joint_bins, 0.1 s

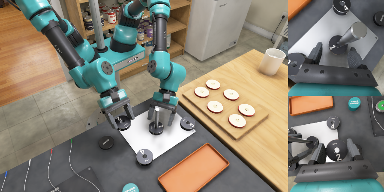R joints 11 26 117 -140 14 -58, 681 -319 100, 69 -4 -72, -6 -100 0, 59. L joints -29 58 75 19 22 126, 727 -176 35, 32 -60 -73, -89 -47 0, 72. Camera 1078 -551 676, -54 45 -71, 64 77 0

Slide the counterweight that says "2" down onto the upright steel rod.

117 128 126 157 132 106 127 131 120 137 123 130 130 195
